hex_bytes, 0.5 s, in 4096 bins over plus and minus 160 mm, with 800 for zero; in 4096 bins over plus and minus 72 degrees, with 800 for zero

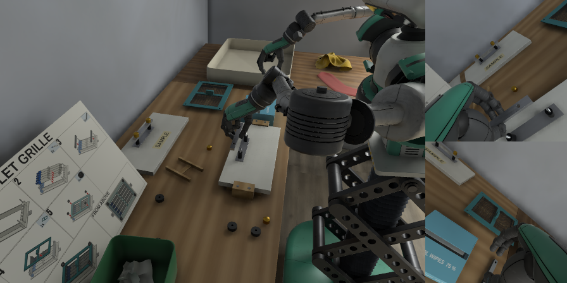R 232 484 1184, 0 100 1, -97 0 25, 34, tips 14 23 124, 24 71 126, 7 72 126, -10 40 66, -21 39 60. L 78 530 797, 1 100 0, 96 -1 -29, 10, tips 15 -34 124, 24 -59 125, 6 -59 126, -10 -43 56, -22 -42 51. Camera 638, 0 57 82, 100 0 0

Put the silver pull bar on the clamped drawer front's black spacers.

7FF800800800800800A5A8008008008008008008008008008008008008008008008A284E8578197FF7FEFFF800800800800800800800800800800800800800800800
